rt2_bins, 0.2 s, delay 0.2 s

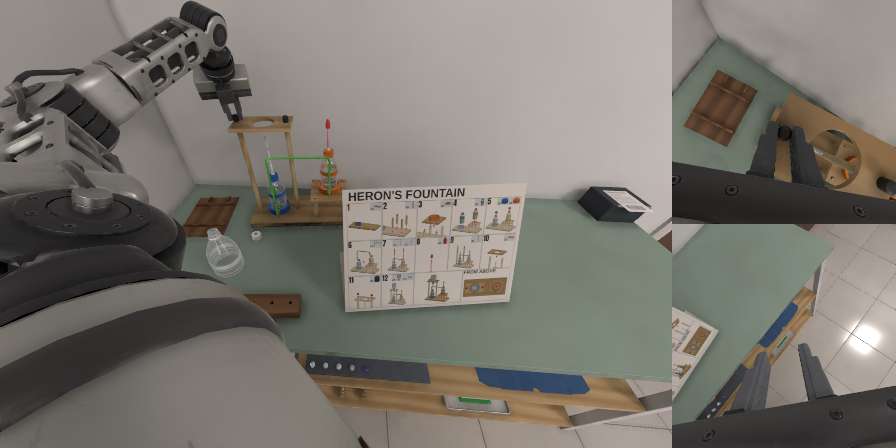R 430 -319 381, 57 0 -82, 0 -100 0, 31. L 374 712 346, 22 41 -88, 88 -47 0, 15. Base. Head 45 43. Camera 98 58 570, 51 51 -69, 71 -71 0

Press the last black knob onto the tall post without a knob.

0 128 128 128 128 128 128 182 128 128 122 128 128 128 255 128 128 128 128 128
